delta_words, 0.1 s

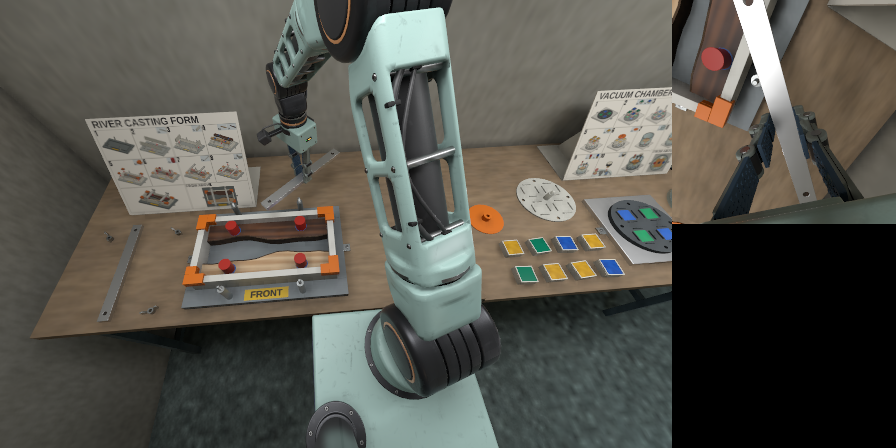R -100 559 531, 0 100 2, -73 -1 68, 27. Base. Head -5 58. Camera 1552, 0 85 53, 100 0 0

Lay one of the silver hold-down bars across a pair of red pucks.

R left 1 near 57 tipnear 1 ccw 15 close 27 B500500500
